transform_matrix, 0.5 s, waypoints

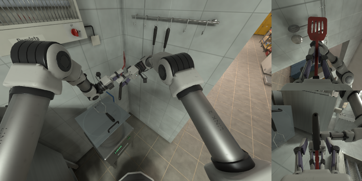R 584 54 1275, -54 77 -33, -41 10 91, 58. L 660 49 1310, 51 -79 32, -42 10 90, 8. Camera 141 -5 1628, 73 -6 -68, -8 -100 0
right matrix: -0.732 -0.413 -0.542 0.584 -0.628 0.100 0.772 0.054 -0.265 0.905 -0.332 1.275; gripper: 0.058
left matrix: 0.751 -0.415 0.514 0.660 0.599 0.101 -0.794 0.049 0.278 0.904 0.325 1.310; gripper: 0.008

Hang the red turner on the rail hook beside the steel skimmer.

right matrix: -0.732 -0.413 -0.542 0.584 -0.628 0.101 0.772 0.053 -0.264 0.905 -0.333 1.276; gripper: 0.018
left matrix: 0.748 -0.412 0.520 0.659 0.602 0.091 -0.793 0.047 0.279 0.907 0.316 1.311; gripper: 0.000
